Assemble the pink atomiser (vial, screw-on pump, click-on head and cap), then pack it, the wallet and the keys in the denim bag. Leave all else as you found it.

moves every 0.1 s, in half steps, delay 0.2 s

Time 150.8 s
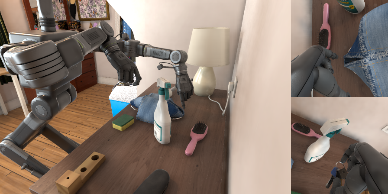C524 R486555416505600506574500433025t516520607i517573608m506546563r490543556l478542551e439519357 L549593463512595530491471595070t515512623i516397625m506457575r490460566l479461560e482533516

L499496511506500500500
hold
hold
hold
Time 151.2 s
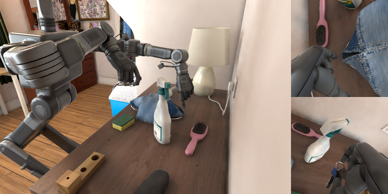C524 R486555416505600506574500433025t516520607i517573608m506546563r490543556l478542551e439519357 L549593465511593535492466594070t515512623i516397625m506457575r490460566l479461560e482532514

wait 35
L495510504
L490524503499502498500
L488530503
L489526505e502508514
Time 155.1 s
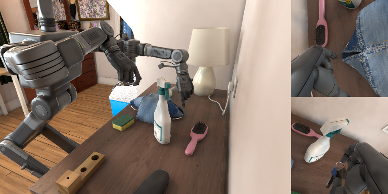C524 R486555416505600506574500433025t516520607i517573608m506546563r490543556l478542551e439519357 L549595465511593535492466594070t515512623i516397625m506457575r490460566l479461560e482534515

L484518509
L478508510499498502500
L475500513
L471498516499500504500
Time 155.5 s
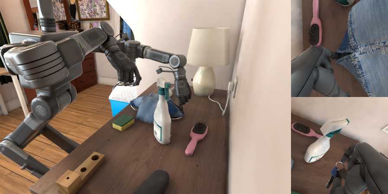C524 R486555416505600506574500433025t516520607i517573608m506546563r490543556l478542551e439519357 L546600466511593535492466594070t515512623i516397625m506457575r490460566l479461560e482535520

L472496518500500506500
L472494518500502508500
L470492521500502508500
L470490521500502508500
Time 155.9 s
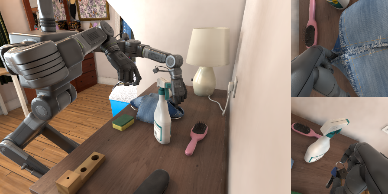C524 R486555416505600506574500433025t516520607i517573608m506546563r490543556l478542551e439519357 L540600469507593535494466594070t515512623i516397625m506457575r490460566l479461560e482535528

L470488521501504512500
L470488519502506514500
L470488519502506514500
L470490519503508512500
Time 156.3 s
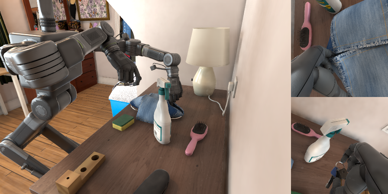C524 R486555416505600506574500433025t516520607i517573608m506546563r490543556l478542551e439519357 L534598473501594535499465594070t515512623i516397625m506457575r490460566l479461560e482534533

L468490519504510507500e499490517
L470490519504510505500i499497499e499488519
L481492514
L491498505
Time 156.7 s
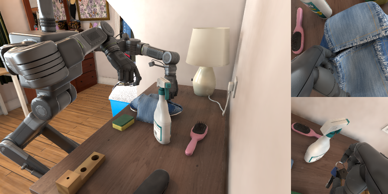C524 R486555416505600506574500433025t516520607i517573608m506546563r490543556l478542551e439519357 L528597477498593537506463593070t515512623i516397625m506457575r490460566l479461560e482532538

L498498501501500502500
hold
hold
hold
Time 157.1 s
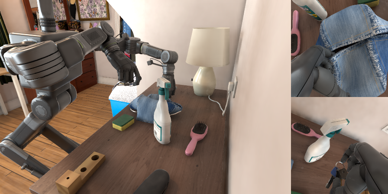C524 R486555416505600506574500433025t516520607i517573608m506546563r490543556l478542551e440519357 L527596477497592538508462592072t515512623i515394623m506457575r490460566l479461560e482532538

hold
hold
hold
hold
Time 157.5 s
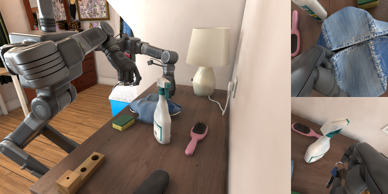C524 R486555416505600506574500433025t516520607i517573608m506546563r490543556l478542551e440519357 L527596478497592538508462592072t515512623i515394623m506457575r490460566l479461560e482532538

hold
R510498522500498500500e513478515 L501492512502504499500
R521500546498496501500e528458534 L504486522504508499500
R528498557496494501500e534446547 L508482527504512499500
R528498557498494501500e529450546 L508482527504514501500
R528498555498494501500e526446549 L509478526502516501500i501501500
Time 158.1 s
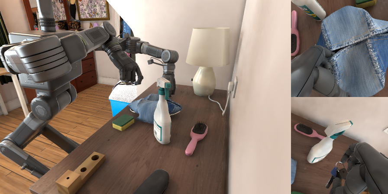C524 R489556422504600505575500434025t516520607i517573608m506546563r490543556l478542551e444512363 L527595480499592540512461591072t515512623i515394623m506457575r490460566l479461560e482531539

R527500553498494501500e527460551 L511476526502516501500
R527500553498494501500e530480550 L513474525500516500500
R527502553499492502500 L513476525501518502500
R530504550500492500500 L516474527501518502500
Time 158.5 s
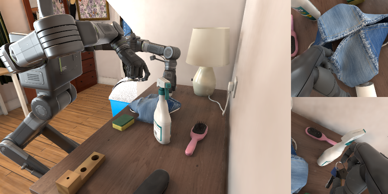C524 R495556433503600503578499437025t516520607i517573608m506546563r490543556l478542551e450504374 L530590486503591541522459588071t515512623i515395624m506457575r490460566l479461560e482529539

R532506549500492500500 L515474525499518502500
R532508547500490500500 L515474523499520502500
R531508545499490498500 L515474523499520502500
R533510545501490498500 L515474523499520502500
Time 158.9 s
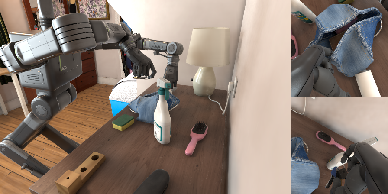C524 R503558445502600502582500443025t516520607i517573608m506546563r490543556l478542551e455505384 L534585492507592540537461584071t515512623i516395623m506457575r490460566l479461560e482527538

R532510541502490499500 L514474521497518503500i499500500
R520506526 L508482512498512501500
R504500507499498498500 L501492504500504500500
R498498499
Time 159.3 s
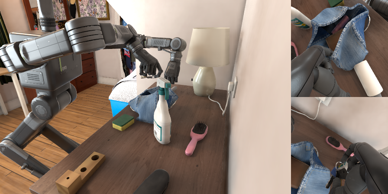C524 R510560454501600503586500448025t516520607i517573608m506546563r490543556l478542551e459506391 L538581496511593536548463580072t515512623i515394623m506457575r490460566l479461560e482526536

Li500501500
Li501502501
Li501503501
Li501505501
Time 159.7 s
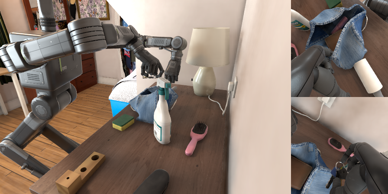C524 R510560453502600503586499449025t516520607i517573608m506546563r490543556l478542551e459506391 L538581496511592537548463580071t515512623i515395623m506457575r490460566l479461560e482526536

L498498499i500505501
Rt499505499i501494498 Li500504501
Li500504502
Li500505502
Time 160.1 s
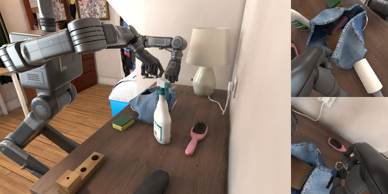C524 R510560453502600503586499449025t516520607i517573608m506546563r490543556l478542551e459506391 L538581496510592537548463580069t515512623i516399625m506457575r490460566l479461560e482526535

Li500505501
hold
hold
hold
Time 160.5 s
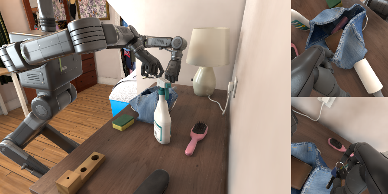C524 R510560453502600503586499449025t516519607i517573608m506546563r490543556l478542551e459506391 L538581496510592537548463580066t515512623i516404626m506457575r490460566l479461560e482526535

hold
Li499500500
hold
hold
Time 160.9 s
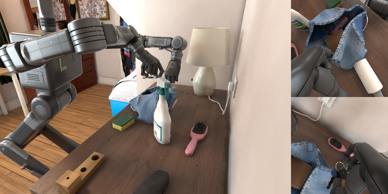C524 R510560453502600503586499449025t516519607i517573608m506546563r490543556l478542551e459506391 L538581496510592537548463580067t515512623i516404626m506457575r490460566l479461560e482526535

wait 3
Li501502501
hold
hold
R518506528501488498500 Li500501500
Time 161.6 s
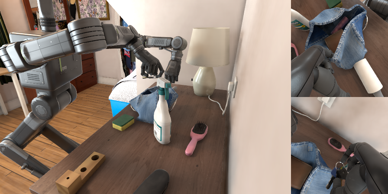C524 R510560453502600503586499449025t516519607i517573608m506546563r490543556l478542551e459506391 L538581496510592537548463580067t515512623i516404626m506457575r490460566l479461560e482526535

R538518554501476496500t501506498 Li500499500
R544530562501472496500 Li500499499
R541538557499474496500 Li500498499
R528548540499482496500
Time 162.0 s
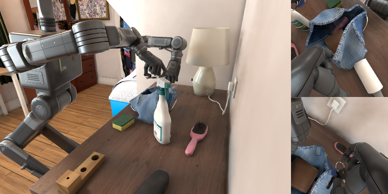C524 R517565464504600504593498463025t516520607i517573608m506546563r490543556l478542551e461509397 L538581496510592537548463580067t515512623i516404626m506457575r490460566l479461560e482526535

R517558524498490499500
R508564512
R505564509496498499500
R501556510496498499500 Li500502501
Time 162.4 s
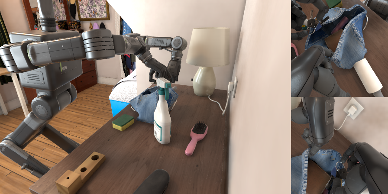C524 R521576469504600502595497469025t516520607i517573608m506546563r490543556l478542551e464516403 L538581496510592537548463580068t515512623i516402625m506457575r490460566l479461560e482526535

R499550513496496499500
R497544513496496499500 Li500503501
R497542513496496499500
R497538513498492499500 Li500501500
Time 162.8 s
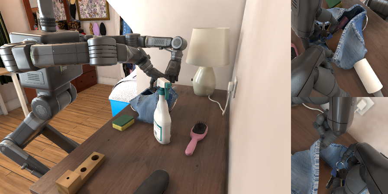C524 R521589472504600498596496472025t516520607i517573608m506546563r490543556l478542551e465522408 L538581496510592537548463580067t515512623i516403626m506457575r490460566l479461560e482526536

R494536510498488499500
R493534504498486499500
R492532502499484498500
R492530502499482498500 Li499500500
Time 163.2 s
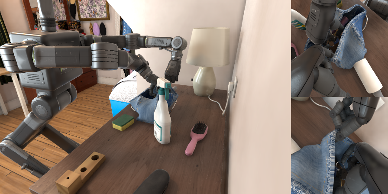C524 R521596474505600496598495479025t516520607i517573608m506546563r490543556l478542551e465526410 L538581496510592537548463580067t515512623i516403626m506457575r490460566l479461560e482526535

R492528502498484499500l499500500
R494516500499490498500t500503501i500498501m500499502r500499502l500499501
Rt499497504i498504504m500498507r500499503l501498505
Rt497492506i498509506m500500508r500498508l501499506 Li501500500
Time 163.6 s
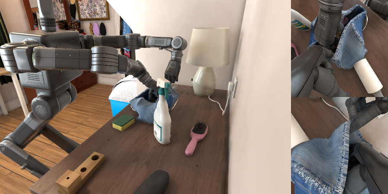C524 R520602475506600496599493490025t516520607i517573608m506545563r490542556l477542551e465529408 L538581496510592537548463580067t515512623i515403626m506457575r490460566l479461560e482526535

Rt499490505i498510505m500498508r500499505l501498507
Rt499493503m500500505
Ri500502501r500500502
Rr500500502l500500501
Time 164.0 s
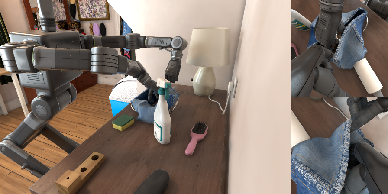C524 R520602474506600496599493490038t515511613i515583614m506543573r490541563l479539559e465529408 L538581496510592537548463580068t515512623i516402626m506457575r490460566l479461560e482526535

Rt501500500m500500501r500500502
Rr500500502
hold
hold
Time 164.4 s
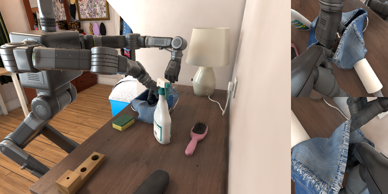C524 R520602474506600496599493490038t515510614i515583614m506544574r490540566l478539559e465529408 L538581496510592537548463580068t515512623i516402626m506457575r490460566l479461560e482526535

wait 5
Li500501500
hold
hold
hold
hold
Li500501500
hold
Li500502501
R499490498500504500500
R498470494502512499500
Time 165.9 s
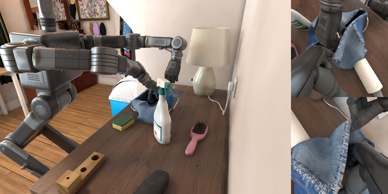C524 R520602474506600496599493490038t515510613i515583614m506544574r490540566l478539559e465529408 L538581496510592537548463580067t515512623i516403626m506457575r490460566l479461560e482526535

R500452492504520501500
R499442488504522501500
R496438485504520501500 Li500499499
R495430481506516500500
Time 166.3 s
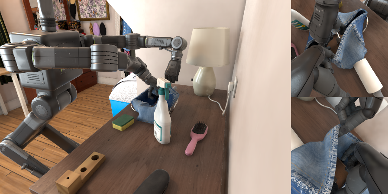C524 R520593473506600498597494476038t515510613i515583614m506544574r490540566l478539559e465525408 L538581496510592537548463580067t515512623i516404626m506457575r490460566l479461560e482526535

R492426477507514502500 Li500498499
R489414476507512502500
R483408478506508500500t499497505i500504507
R474406474506508500500t500493510i501507511 Li500501500
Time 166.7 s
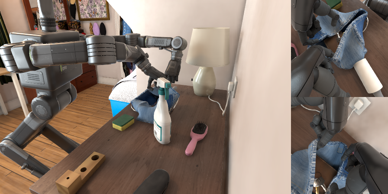C524 R519579469505600502594496467038t515510613i515583614m506544574r490540566l478539559e464517403 L538581496510592537548463580068t515512623i516402625m506457575r490460566l479461560e482526535

R461414465504510501500t496489509i500509509
R445428453503514503500t498491506i500506504 Li500502501
R432446442499516504500t503496502i500505501 Li499502501
R424458436499518502500t504498501 Li500503501
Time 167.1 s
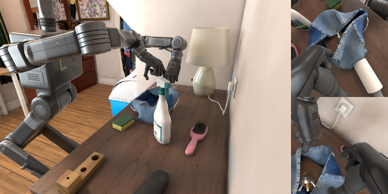C524 R509560460504600506591498458055t513499624i515594625m506544574r490540566l478539559e460507394 L538581496510592537548463580067t515512623i516403626m506457575r490460566l479461560e482526535

R424464434499518502500t501499500
R424464434499516502500 Li500502500
R433470444499514504500 Li500501500
R460484470e480482474
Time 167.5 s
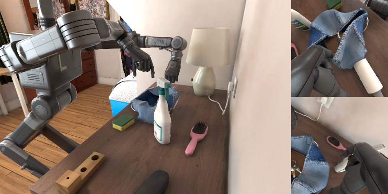C524 R494552447504600505585499448057t515498624i515596626m506544574r490540566l478539559e454501382 L538581496510592537548463580066t515512623i515405626m506457575r490460566l479461560e482526535

R487496491 Li500499500
hold
R500500500
hold
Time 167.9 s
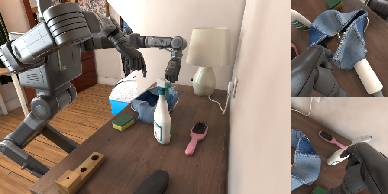C524 R491551444503600504584500446057t515498624i515596626m506544574r490540566l478539559e451499379 L538581496510592537548463580067t515512623i515404626m506457575r490460566l479461560e482526535

hold
hold
hold
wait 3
Li501500500
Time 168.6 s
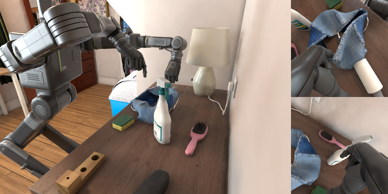C524 R491551444503600504584500446057t515498624i515596626m506544574r490540566l478539559e451499379 L538581496510592537548463580067t515512623i516403626m506457575r490460566l479461560e482526535

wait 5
Li499500500
R503504510499498498500
R523520537498492492500
R542538563496484487500 Li500501500
R549544573496482485500
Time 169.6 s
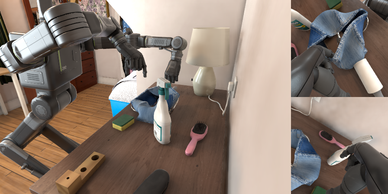C524 R492552446504600504585499447057t515498624i515596626m506544574r490540566l478539559e453499382 L538581496510592537548463580067t515512623i515403626m506457575r490460566l479461560e482526535

R549548573495482483500
R546554568497480482500
R541560559497482482500
R533566545496486485500 Li500501500
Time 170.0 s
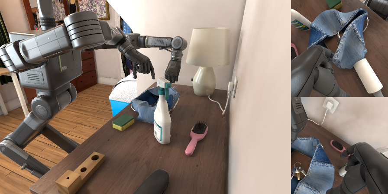C524 R503562461514599502590488459057t515498624i515596626m506544574r490540566l478539559e460505395 L538581496510592537548463580067t515512623i515403626m506457575r490460566l479461560e482526535

R524572533497492488500
R517576522499494490500
R513578515497494490500 Li500502501
R509572510498496492500
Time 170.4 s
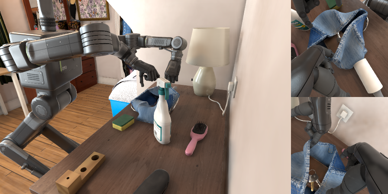C524 R510577470523597501592479467057t515498624i515596626m506544574r490540566l478539559e463514403 L538581496510592537548463580067t515512623i515404626m506457575r490460566l479461560e482526535

R506558507498498494500
R501546504
R498540501499502498500
R498538501 Li501500500
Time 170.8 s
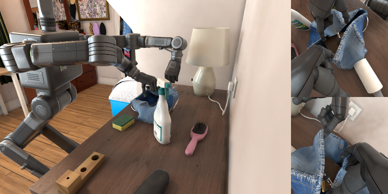C524 R512592473528596499592474470057t515498624i515596626m506544574r490540566l478539559e465522408 L538581496510592537548463580066t515512623i515405626m506457575r490460566l479461560e482526535

R498536499498502501500 Li501499500
R496530495497502503500e501528504 Li501498499
R494520487495504504500e499526498
R490506478493504504500e500514492 Li500499499
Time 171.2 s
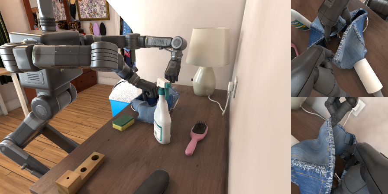C524 R512600472527596498591474469057t515498624i515596626m506544574r490540566l478539559e465528410 L538581496510592537548463580067t515512623i516404626m506457575r490460566l479461560e482526535

R489492474489502505500e498504486
R486488471488504508500e498498486 L496498499i499500500
R487482468488506508500t500496500i500504500 L498496499i499501501
R489478468488506510500t500490499i500509498 L499492498i499502501
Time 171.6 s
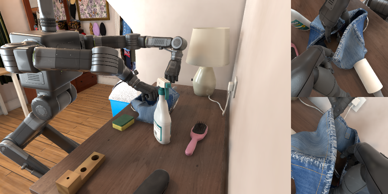C524 R510600467523597490592475468057t515498624i515596626m506544574r490540566l478539559e465529407 L538581496510592537548463580068t515512623i516402625m506457575r490460566l479461560e482526536

R491472469486506510500i500508498 L501486496i500503501
R491468467487508512500t500493498 L502484493
R491466467489508511500t500496499 L502484493
R493464469491506513500 L503484495
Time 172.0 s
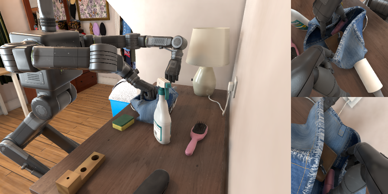C524 R508596461516597481592478467069t515489623i515602625m506544574r490540566l478539559e465525406 L538579496510592537548463580067t515512623i515404626m506457575r490460566l479461560e483525534

R496462470496506514500t500501500 L503484495
R495460468498506515500 L503484495i500499500
R495460468498504515500 L503484495
R494460471499504513500 L503484495502500499500
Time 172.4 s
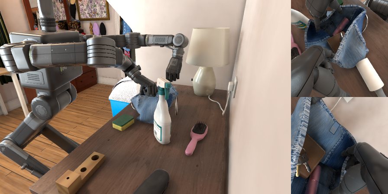C524 R507588454504597476592487463071t515487623i515603625m506544574r490540566l478539559e464519402 L540576495510592537548463580067t515512623i515404626m506457575r490460566l479461560e483523531

R494462472501504512500 L503484495i500497499
R495464474503504512500 L503484495i500493498
R496468478503502510500i500503499 L503486495i500492498
R496480487t499499500i500504499
